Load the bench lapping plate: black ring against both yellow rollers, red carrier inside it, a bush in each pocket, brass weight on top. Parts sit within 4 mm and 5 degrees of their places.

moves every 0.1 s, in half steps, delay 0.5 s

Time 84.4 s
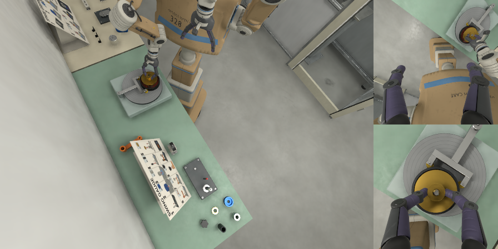C572 R463751410480591465413499549029t500478645i500523646e447648417 L528655394500600500408500539126t500575646i500426647e582592401

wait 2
R500500503t500521492i500468486
Rt500507498i500488497
Rt500499500i500501500
Rt500497500i500503500
Rt500496500i500505500
Rt500482500i500517500
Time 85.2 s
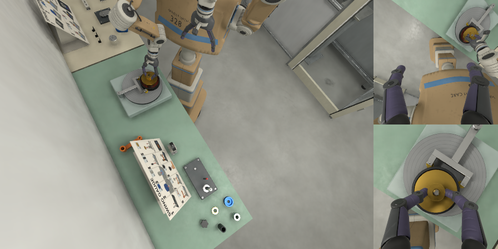C572 R463751410480591465413499549029t500478645i500523646e446648417 L528655394500600500408500539126t500575646i500426647e582592401

Rt500481500i500517500
Rt500487500
Ri500505500
hold
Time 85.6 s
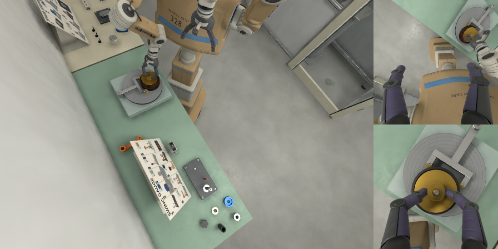C572 R463752410480591465413499549033t500476646i500525646e446648417 L528655394500600500408500539126t500575646i500426647e582592401

R502494501
R502482501
R500466503
R500442503
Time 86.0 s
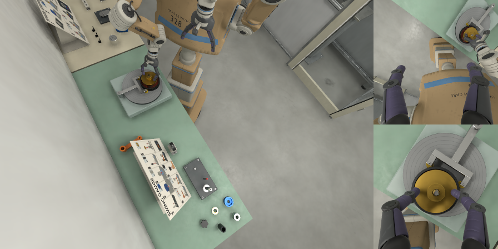C572 R463752410480591465413499549068t500457646i500542646e446648417 L528655394500600500408500539126t500575646i500426647e582592401

R500420500
R506410487
R510414472
R513428452
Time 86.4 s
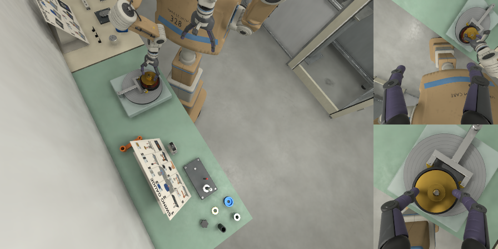C572 R463751410480591465413500549070t500457646i500543647e446647417 L528655394500600500408500539126t500575646i500426647e582592401

R515440440
R514460447
R510474465
R505486484
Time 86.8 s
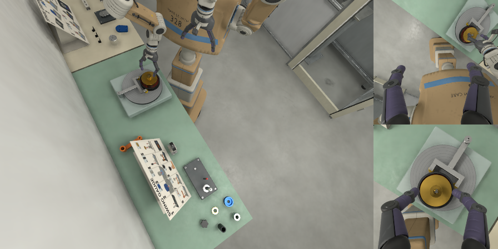C572 R463736409480591464413500548070t500457646i500543647e444633421 L528655394500600500408500539126t500575646i500426647e582592401

R503494497
hold
hold
hold
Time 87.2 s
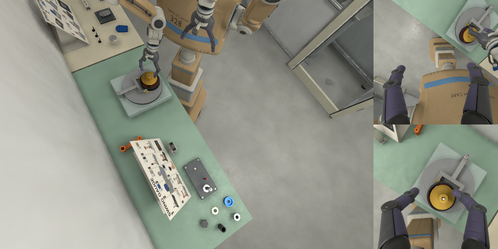C572 R466724398480591465413499549070t500457646i500543647e441625426 L528655394500600500408500539126t500575646i500426647e582592401

hold
hold
hold
hold
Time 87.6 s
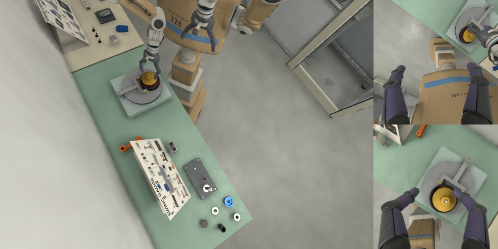C572 R466723395480591465413499549070t500457646i500543647e441624426 L528655394500600500408500539126t500575646i500426647e582592401

hold
hold
hold
hold
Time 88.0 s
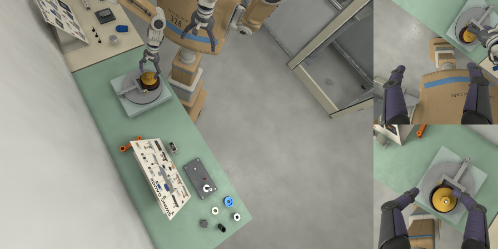C572 R466723395480591465413499549070t500457646i500543647e441624426 L528655394500600500408500539126t500575646i500426647e582592401

hold
hold
hold
hold
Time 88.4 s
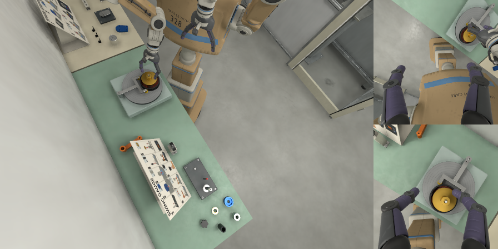C572 R466723395480591465413499549070t500457646i500543647e441624426 L528655394500600500408500539126t500575646i500426647e582592401

done
